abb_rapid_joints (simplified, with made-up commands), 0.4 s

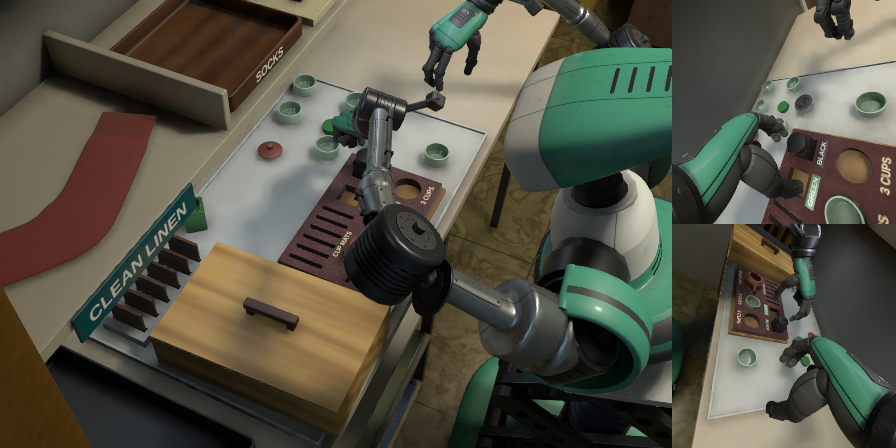R joints 11 78 44 120 114 -92 -22, 413 -322 959, 0 0 -100, 58 82 0, 62, tips 15 8 125, 24 85 125, 6 85 125, -10 40 66, -21 39 60. L joints 145 19 -110 101 104 -46 32, 511 -105 910, -1 0 -100, -64 77 1, 68, tips 15 -5 125, 24 -88 125, 6 -88 125, -10 -41 64, -22 -40 58. Torso joints 103. Base. Camera 202 840 1866, 24 -61 -76, -93 -36 0
T_ROB_R: MoveAbsJ [11.1,78.2,43.6,120.2,114.2,-92.3,-21.7], v10, fine, tool0;
T_ROB_R: g_MoveTo 61.7;
T_ROB_R: Set_thumb [14.7,8.3,124.6];
T_ROB_R: Set_index [23.8,84.9,125.1];
T_ROB_R: Set_middle [6.3,85.1,125.4];
T_ROB_R: Set_ring [-9.6,39.9,65.7];
T_ROB_R: Set_little [-21.5,39.0,59.5];
T_ROB_L: MoveAbsJ [144.9,18.7,-109.6,101.3,103.8,-45.6,32.5], v10, fine, tool0;
T_ROB_L: g_MoveTo 68.4;
T_ROB_L: Set_thumb [14.8,-4.7,124.7];
T_ROB_L: Set_index [23.8,-88.1,125.3];
T_ROB_L: Set_middle [6.1,-88.1,125.1];
T_ROB_L: Set_ring [-10.0,-41.4,63.8];
T_ROB_L: Set_little [-21.8,-40.0,57.9];
Set_torso [102.8];
Set_base [0.0,0.0,0.0];

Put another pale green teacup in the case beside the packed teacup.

T_ROB_R: MoveAbsJ [11.3,78.3,43.7,120.1,114.4,-92.4,-21.6], v10, fine, tool0;
T_ROB_R: g_MoveTo 61.6;
T_ROB_R: Set_thumb [14.8,8.1,124.6];
T_ROB_R: Set_index [23.8,85.1,125.1];
T_ROB_R: Set_middle [6.2,85.3,125.4];
T_ROB_R: Set_ring [-9.7,39.9,65.2];
T_ROB_R: Set_little [-21.2,39.1,59.3];
T_ROB_L: MoveAbsJ [135.8,4.4,-108.3,76.1,107.0,-47.0,21.5], v300, fine, tool0;
T_ROB_L: g_MoveTo 68.7;
T_ROB_L: Set_thumb [14.6,-4.8,124.7];
T_ROB_L: Set_index [23.8,-88.3,125.3];
T_ROB_L: Set_middle [6.0,-88.3,125.1];
T_ROB_L: Set_ring [-9.9,-40.3,65.8];
T_ROB_L: Set_little [-21.6,-39.9,58.2];
Set_torso [101.8];
Set_base [0.0,0.1,0.0];
